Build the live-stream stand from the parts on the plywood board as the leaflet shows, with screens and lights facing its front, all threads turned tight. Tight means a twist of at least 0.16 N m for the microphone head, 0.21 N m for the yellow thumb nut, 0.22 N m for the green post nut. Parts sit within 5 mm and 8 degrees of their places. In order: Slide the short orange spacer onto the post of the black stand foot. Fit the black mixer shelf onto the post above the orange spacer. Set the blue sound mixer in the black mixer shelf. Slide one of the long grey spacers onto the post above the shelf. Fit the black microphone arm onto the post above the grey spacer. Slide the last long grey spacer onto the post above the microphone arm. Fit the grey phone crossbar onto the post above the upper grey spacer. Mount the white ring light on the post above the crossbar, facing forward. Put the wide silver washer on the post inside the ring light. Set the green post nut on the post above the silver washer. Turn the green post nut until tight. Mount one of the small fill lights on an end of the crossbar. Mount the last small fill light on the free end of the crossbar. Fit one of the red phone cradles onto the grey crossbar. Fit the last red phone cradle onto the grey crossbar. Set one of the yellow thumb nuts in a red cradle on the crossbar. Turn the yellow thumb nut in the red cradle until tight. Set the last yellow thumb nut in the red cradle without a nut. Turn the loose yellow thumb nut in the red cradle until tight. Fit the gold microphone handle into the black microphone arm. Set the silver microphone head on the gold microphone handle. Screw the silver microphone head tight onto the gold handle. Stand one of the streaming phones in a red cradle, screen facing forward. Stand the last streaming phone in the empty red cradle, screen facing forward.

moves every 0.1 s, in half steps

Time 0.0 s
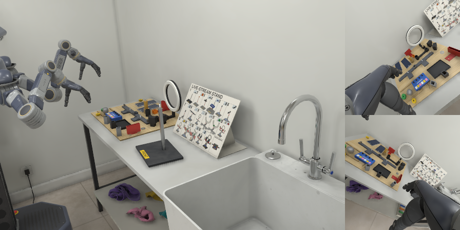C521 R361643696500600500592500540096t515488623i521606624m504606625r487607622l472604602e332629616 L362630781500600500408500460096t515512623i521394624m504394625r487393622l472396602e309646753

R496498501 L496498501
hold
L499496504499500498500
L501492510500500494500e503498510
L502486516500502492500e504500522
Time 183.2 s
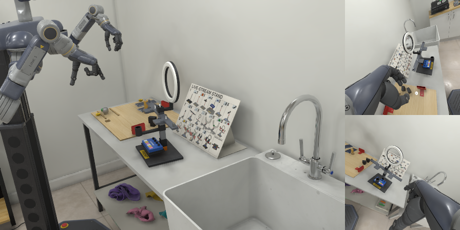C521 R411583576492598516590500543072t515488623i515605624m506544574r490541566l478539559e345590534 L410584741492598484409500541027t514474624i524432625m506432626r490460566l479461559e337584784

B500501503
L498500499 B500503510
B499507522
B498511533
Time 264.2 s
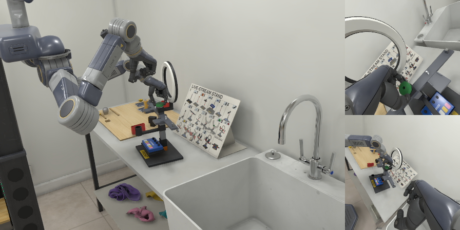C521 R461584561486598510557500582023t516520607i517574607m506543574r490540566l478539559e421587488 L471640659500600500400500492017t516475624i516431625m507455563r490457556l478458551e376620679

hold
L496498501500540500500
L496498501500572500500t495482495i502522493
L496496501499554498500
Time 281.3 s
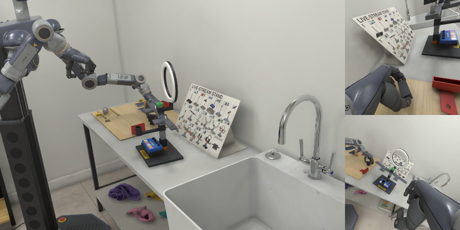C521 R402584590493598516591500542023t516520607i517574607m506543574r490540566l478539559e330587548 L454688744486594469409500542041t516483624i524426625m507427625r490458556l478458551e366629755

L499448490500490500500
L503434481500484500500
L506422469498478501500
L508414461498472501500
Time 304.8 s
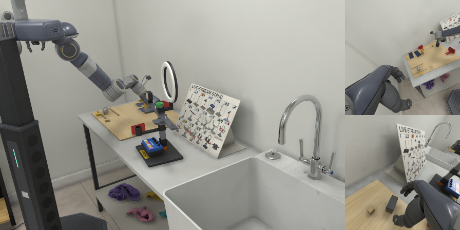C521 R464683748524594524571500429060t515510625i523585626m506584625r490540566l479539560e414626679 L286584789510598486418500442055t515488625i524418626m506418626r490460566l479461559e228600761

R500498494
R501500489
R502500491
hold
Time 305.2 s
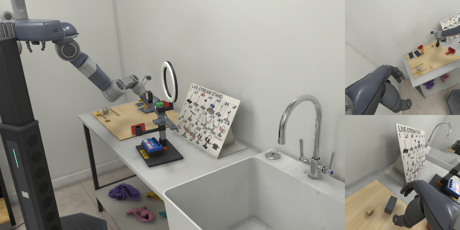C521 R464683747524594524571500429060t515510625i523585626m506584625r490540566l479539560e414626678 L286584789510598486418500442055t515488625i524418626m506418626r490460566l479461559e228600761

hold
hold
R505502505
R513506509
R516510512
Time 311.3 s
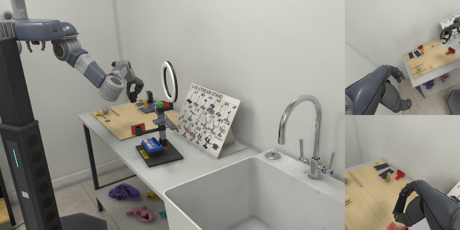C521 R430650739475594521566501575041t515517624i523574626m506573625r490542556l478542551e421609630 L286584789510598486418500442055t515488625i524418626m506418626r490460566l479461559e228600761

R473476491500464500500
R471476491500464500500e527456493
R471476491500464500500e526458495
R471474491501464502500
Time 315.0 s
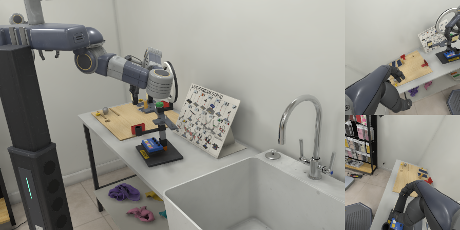C521 R444626656469595489469501595041t515517624i523574626m506573625r490542556l478542551e478589565 L331584715510598486418500442055t515488625i524418626m506418626r490460566l479461559e271600690

B468442500
B469444500
B470447500
B472450501
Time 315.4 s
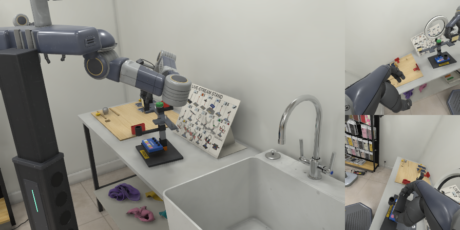C521 R459626632469595489469501595041t515517624i523574626m506573625r490542556l478542551e493589541 L345584691510598486418500442055t515488625i524418626m506418626r490460566l479461559e285600666

B475455501
B478460500
B481465500
B484471500
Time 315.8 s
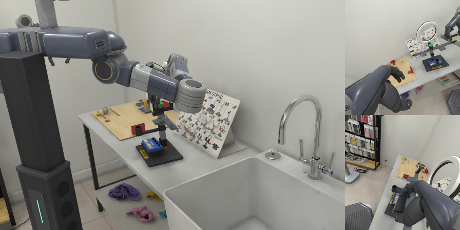C521 R469626616469594489468501595041t515517624i523574626m506573625r490542556l478542551e504589523 L356584674510598486418500442055t515488625i524418626m506418626r490460566l479461559e296600648

B487477500
R494498502 B490483500
B494490500
hold
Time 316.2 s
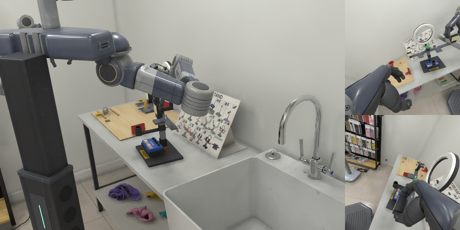C521 R473626609469594489468501595041t515517624i523574626m506573625r490542556l478542551e509589516 L359584667510599486418500442055t515488625i524418626m506418626r490460566l479461559e301600640

hold
R497500505
R506502507
R517506510
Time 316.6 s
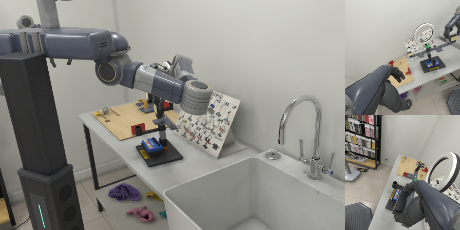C521 R473626611469595489468501595041t515517624i523574626m506573625r490542556l478542551e509590516 L359584669510598485418500442055t515488625i524418626m506418626r490460566l479461559e301600640

R534512518
R545518527500498500500
R546522533
R543520534e509502533
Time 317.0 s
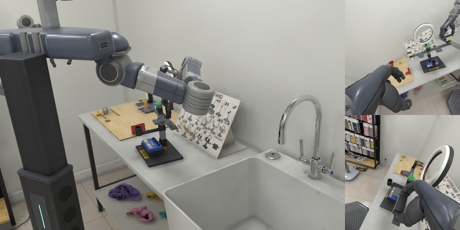C521 R483631618469594488467501595041t515517624i523574626m506573625r490542556l478542551e511592522 L359584668510598486418500442055t515488625i524418626m506418626r490460566l479461559e301600640

R532514526501500498500e507500527
R521510517e505500519
R508504506
hold
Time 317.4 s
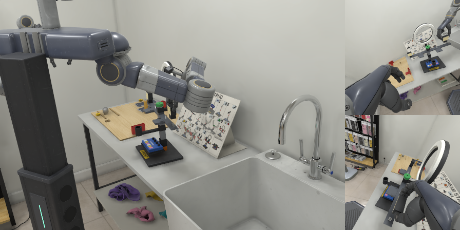C521 R487633621470595489467501595041t515517624i523574626m506573625r490542556l478542551e512592526 L359584668510598486418500442055t515488625i524418626m506418626r490460566l479461559e301600640

hold
hold
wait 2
R501498498
hold
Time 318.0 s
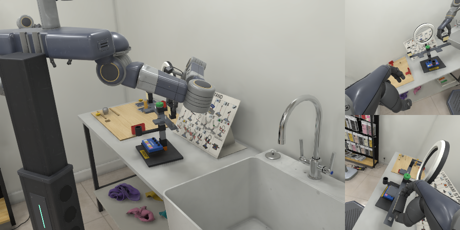C521 R487633621470595489467501595041t515517624i523574626m506573625r490542556l478542551e512591526 L359584668510598486418500442055t515488625i524418626m506418626r490460566l479461559e301600640

hold
hold
R499500488
R500500477498498501500
R498502471
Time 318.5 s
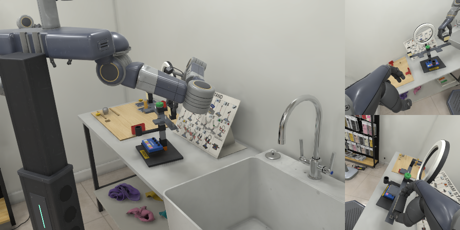C521 R487633619470595488467502594041t515517624i523574626m506573625r490542556l478542551e511592524 L359584668510598486418500442055t515488625i524418626m506418626r490460566l479461559e301600640

R498502471499500502500
R499506475
R499510482499500502500
R499508488498500501500
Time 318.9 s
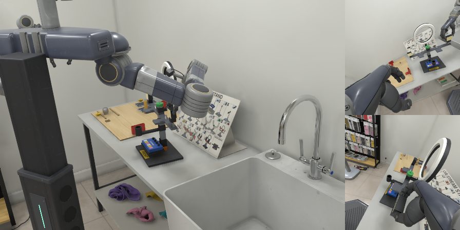C521 R487634614468594487467502594041t515517624i523574626m506573625r490542556l478542551e509593520 L359584668510598486418500442055t515488625i524418626m506418626r490460566l479461559e301600640

R500504494
R499508498
R499512498
R499512498
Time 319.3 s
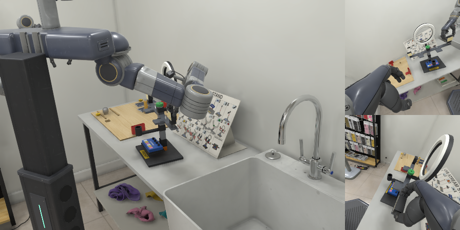C521 R487636614469594487467502594041t515517624i523574626m506573625r490542556l478542551e509594520 L359584668510598486418500442055t515488625i524418626m506418626r490460566l479461559e301600640

R499510498
R499510498
R499510498e501500502
R499510498e501500502
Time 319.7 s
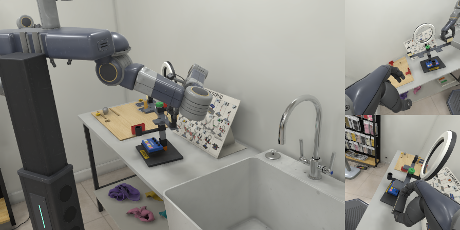C521 R487639614469594487467502594041t515517624i523574626m506574625r490542556l478542551e508595520 L359584668510598486418500442055t515488625i524418626m506418626r490460566l479461559e301600640

R499508498
R499504498
hold
hold
Rt500508499i499496499m500496499
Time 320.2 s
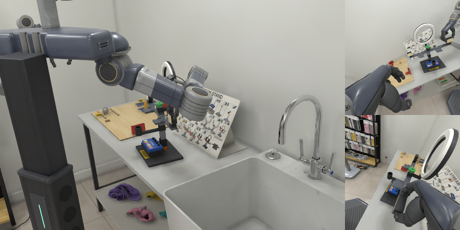C521 R487640614469594487467502594041t515517624i523574626m506573625r490542556l478542551e508596520 L359584668510598486418500442055t515488625i524418626m506418626r490460566l479461559e301600640

Rt500499500i500499500m500499500
Rt500499500i500502500m500502500
Rt500498500i500503500m500503500
Rt500497500i500504500m500504500
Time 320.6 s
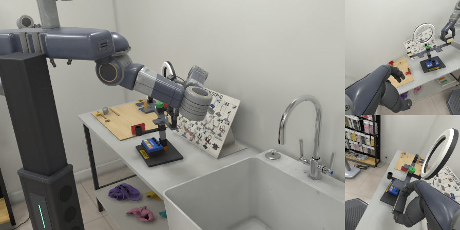C521 R487640614469594487467502594046t515515624i523576625m506576625r490542556l478542551e508596520 L359584668510598486418500442055t515488625i524418626m506418626r490460566l479461559e301600640

Rt500495500i500507500m500507500r500499502l500499501
Rr500497503l501497503
Rt500499500r500499506l501498505
Ri500501500m500501500r500499504
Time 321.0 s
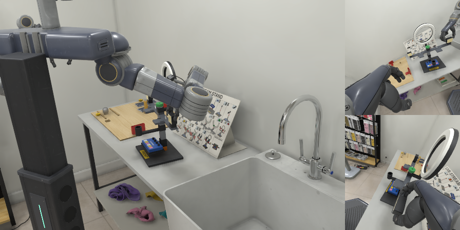C521 R487640614469594487467502594056t515511624i523582626m506582625r490540560l479539555e508596520 L359584668510598486418500442055t515488625i524418626m506418626r490460566l479461559e301600640

Rr500500503l500500502
R497494497r500500502l500500503
R495486495r500500502
R492478494r500500502l500500503
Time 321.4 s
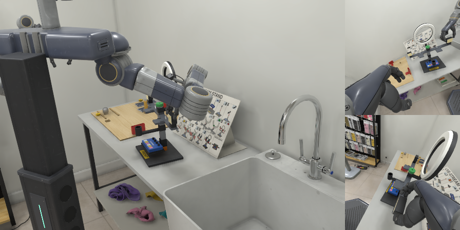C521 R486638613469594487467502594055t515512624i523582626m506582625r490540563l478539558e508595519 L359584668510598486418500442055t515488625i524418626m506418626r490460566l479461559e301600640

R490470492r500500502
R487464491r500500502
R487458489r500500502e507476494
R487460489e507476494
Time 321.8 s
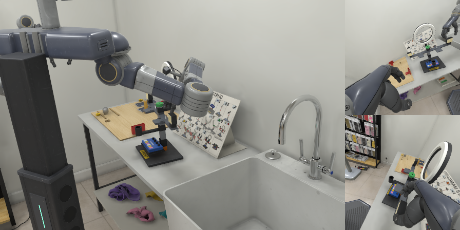C521 R484630612469594487467502594055t515512624i523582626m506582625r490540566l478539559e509591518 L359584668510598486418500442055t515488625i524418626m506418626r490460566l479461559e301600640

R488468493e505484496
R493480496
R497490497
hold
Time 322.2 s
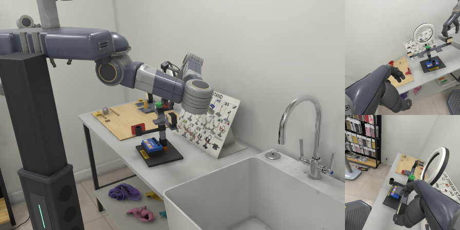C521 R483626611469594487467502594055t515512624i523582626m506582625r490540566l478539559e510589517 L359584668510598486418500442055t515488625i524418626m506418626r490460566l479461559e301600640

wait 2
Lt500501500i499499500
Lt500506501i498493501m499511495
Lt500514501i495485501m499527481
Lt500520499i494481499m500534462
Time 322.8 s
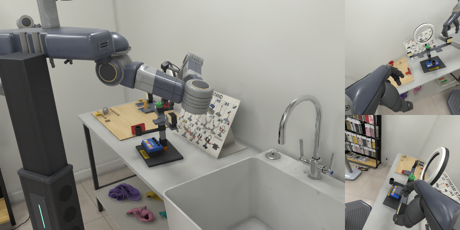C521 R483626611469594487467502594055t515512624i523582626m506582625r490540566l478539559e510589517 L359584668510598486418500442060t515498626i521406627m505438614r490460566l479461559e301600640

Lt501518497i494484497m501526460
Li496491497m501512471
hold
Lt500502500m500501494
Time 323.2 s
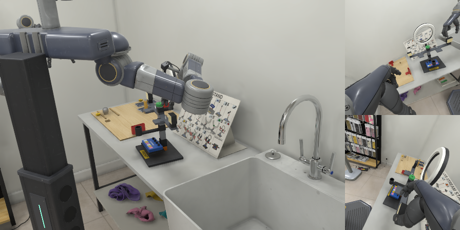C521 R483626611469594487467502594055t515512624i523582626m506582625r490540566l478539559e510589518 L359584668510598486418500442071t515512623i516394624m506457578r490460566l479461559e301600640

Lm500500496
hold
R499496496
R504486491500502500500
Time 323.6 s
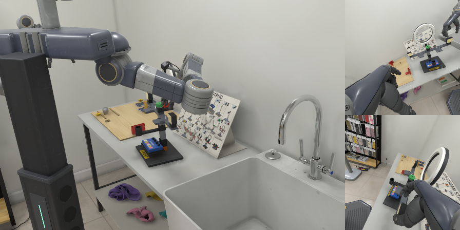C521 R483626611469594487467502594055t515512624i523582626m506582625r490540566l478539559e510589517 L359584668510598486418500442072t515512623i516394623m506457575r490460566l479461559e301600640

R510474483501504498500
R518460474503508495500
R522446467503514495500
R528434459503518495500e487462452
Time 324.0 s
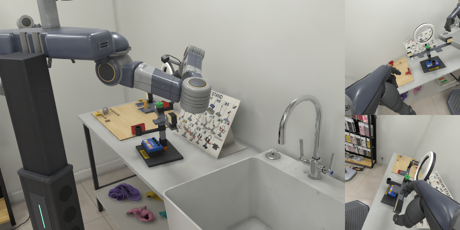C521 R487616605471595491475502597055t515512624i523582626m506582625r490540566l478539559e508586511 L359584668510598486418500442072t515512623i516394623m506457575r490460566l479461559e301600640

R531428454502522493500
R531424454502524491500
R531426454501524489500
R531426454501524489500e473454454
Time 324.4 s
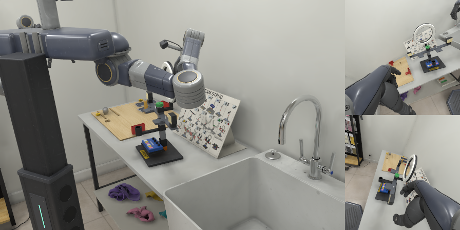C521 R495600596477597498494501600055t515512624i523582626m506582625r490540566l478539559e503577500 L359584668510598486418500442072t515512623i516394623m506457575r490460566l479461559e301600640

R530428457502522491500
R527436462500518494500e483476476
R522446467501514496500e494504493
R516458477499508496500e507516509
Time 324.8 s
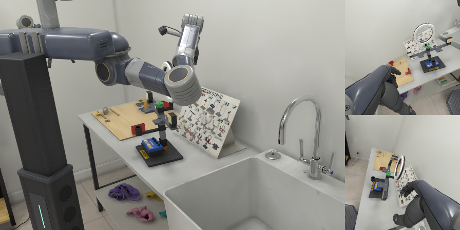C521 R501586588482598501507500600055t515512624i523582626m506582625r490540566l478539559e499572494 L359584668510598486418500442072t515512623i516394623m506457575r490460566l479461559e301600640

R512472484499504498500e507514511
R506488490e504510507
hold
hold
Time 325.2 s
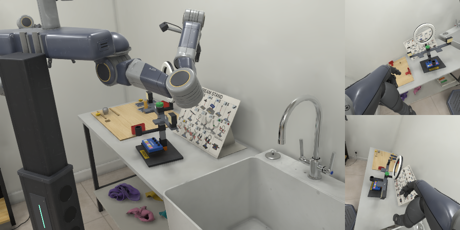C521 R502584587482598501508500600055t515512624i523582626m506582625r490540566l478539559e500574495 L359584668510598486418500442072t515512623i516394623m506457575r490460566l479461559e301600640

R498498499
hold
hold
B500502497
B502510489
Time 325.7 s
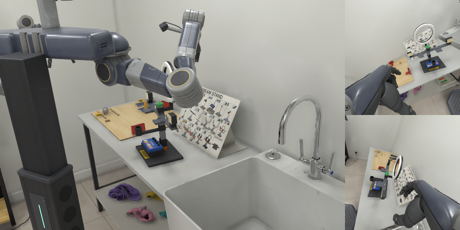C521 R502584586482598501508500600055t515512624i523582626m506582625r490540566l478539559e499574495 L359584668510598486418500442072t515512623i516394623m506457575r490460566l479461559e301600640

B505521477
B509532466
B512541456
B514549447
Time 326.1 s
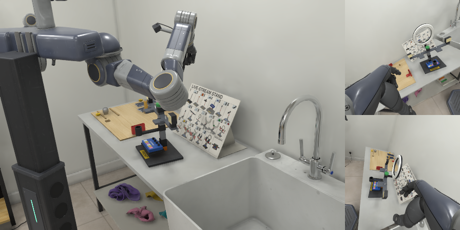C521 R496584584482598503518500598055t515512624i523582626m506582625r490540566l478539559e484574494 L362584679508599485413500451072t515512623i516394623m506457575r490460566l479461559e301600658

B516554441
B517557437
B518559435
B518558436
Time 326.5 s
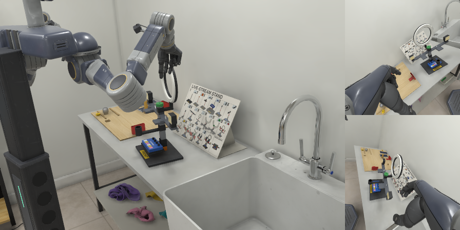C521 R482584583484598506536500593055t515512624i523582626m506582625r490540566l478539559e454574496 L369584702506598483405500468072t515512623i516394623m506457575r490460566l479461559e305600692

B517555439
B515551444
B512545451
B510536461
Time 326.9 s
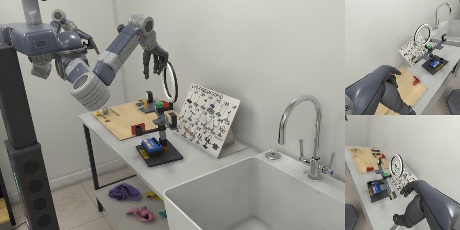C521 R470584585485598509552500586055t515512624i523582626m506582625r490540566l478539559e427574503 L379584722502598482401500485072t515512623i516394623m506457575r490460566l479461559e315600722

R499500490500500500500 B507526471
B504515483
hold
hold
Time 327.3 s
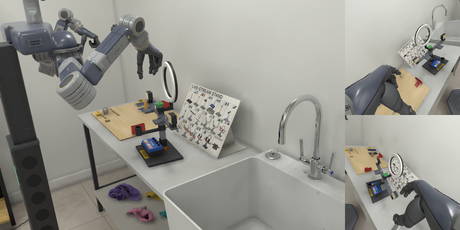C521 R466584585485599509557501582055t515512624i523582626m506582625r490540566l478539559e418574506 L384584727501598482400500491072t515512623i516394623m506457575r490460566l479461559e319600732

R500500494
hold
hold
hold
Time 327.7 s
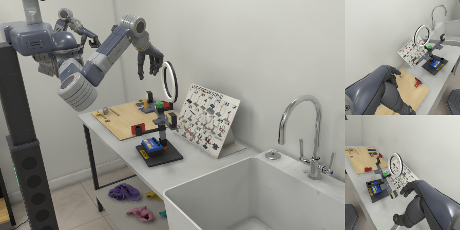C521 R467584584485598510557500582055t515512624i523582626m506582625r490540566l478539559e419574506 L384584726501598483400500491072t515512623i516394623m506457575r490460566l479461559e319600731

hold
L505514496502498499500t500496501i500505501e488506493
L516532491e475508486
L526554491506496500500t500496501e463510479
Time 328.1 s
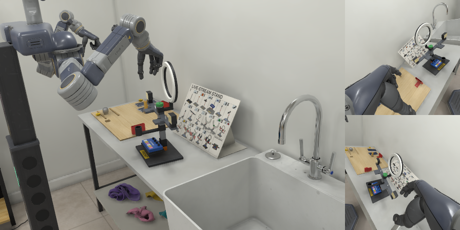C521 R467584585485598509556500583055t515512624i523582626m506582625r490540566l478539559e419574506 L385588726502599483401500490067t515509624i516398624m506457575r490460566l479461559e316601730

L535572492509492502500e460512476
L542584493511490501500e478528473
L545590492513488501500e500546471
L547592491515486500500e512554468
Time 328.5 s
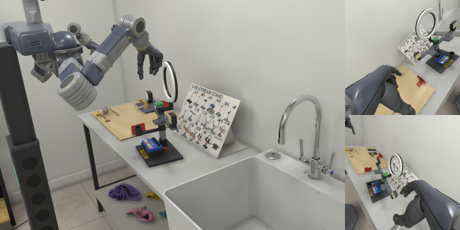C521 R467584584485598510556500583055t515512624i523582626m506582625r490540566l478539559e419574506 L395606725501600491401499483065t515508624i516399624m506457575r490460566l479461559e312607724

L549594489517486502500e518554466
L548594487519486503500e523554463
L547592489519484503500e530558459
L547592489518484503500
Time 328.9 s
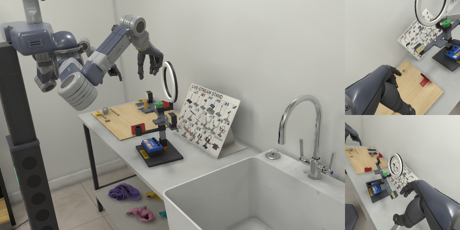C521 R467584584485598510556500583055t515512624i523582626m506582625r490540566l478539559e419574506 L406627723498600504404499472065t515508624i516399624m506457575r490460566l479461559e317619716

L549594489518484505500
L549594491518484505500
L549594491518484505500
L549594491518484505500
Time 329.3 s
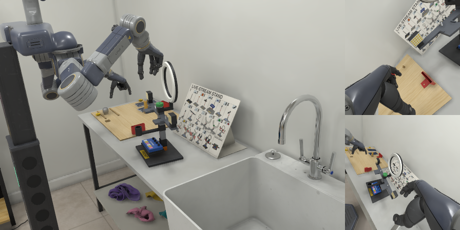C521 R467584584485598510556500583055t515512624i523582626m506582625r490540566l478539559e419574506 L416647722493599515408499461065t515508624i516399624m506457575r490460566l479461559e324628709

L547594491516486506500e540522481
L547594491514486505500e543516484
L547592491514488505500e550516484
L543588492512490505500e550512486
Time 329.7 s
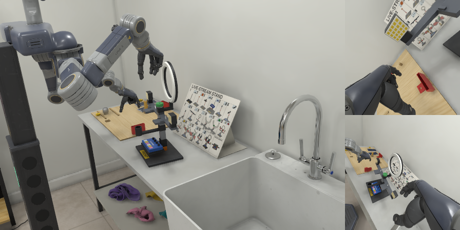C521 R467584584485598510557500583055t515512624i523582626m506582625r490540566l478539559e419574506 L427668720486596525412499452065t515508624i516399624m506457575r490460566l479461559e334632705

L538578494509492504500e547508491
L528558496507494502500
L518540497504496501500
L508520500
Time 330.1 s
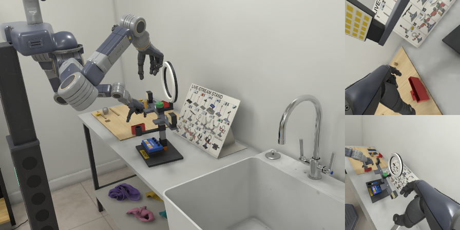C521 R467584584485598510556500583055t515512624i523582626m506582625r490540566l478539559e419574506 L434681719482594529415499448065t515508624i516399624m506457575r490460566l479461559e343633704

hold
hold
hold
L498508501
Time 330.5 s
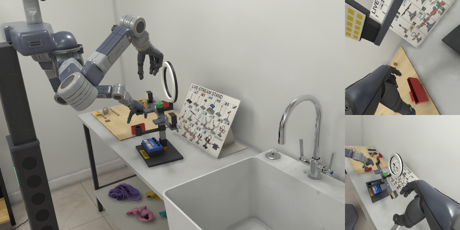C521 R467584584485598510556500583055t515512624i523582626m506582625r490540566l478539559e419574506 L434682719482594529415500448065t515508624i516399624m506457575r490460566l479461559e343633703

L498518501500504500500
L498526499500508500500
L496530499499508498500
L496528499499506498500
